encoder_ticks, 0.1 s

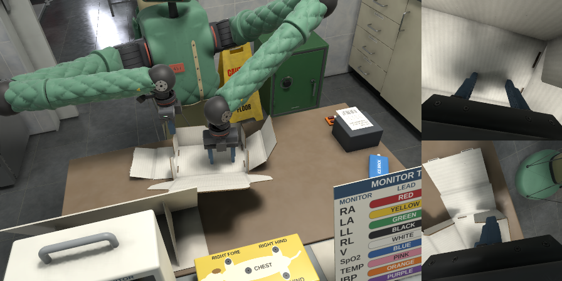R joints 112 52 -96 129 108 -91 3, 568 -175 93, 0 0 -100, -96 29 0, 0. L joints 123 19 -121 106 116 -65 55, 699 -43 15, 0 0 -100, 30 95 0, 62. Torso joints 443. Base. Camera 1475 -290 832, -72 20 -67, 34 94 -8
3325,2644,960,3512,3275,1014,2081,0,3442,2265,673,3253,3370,1303,2678,62,443,0,0,2048

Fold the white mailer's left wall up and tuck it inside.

3315,2643,953,3493,3230,1014,2062,0,3436,2264,669,3255,3366,1310,2680,62,442,0,0,2048
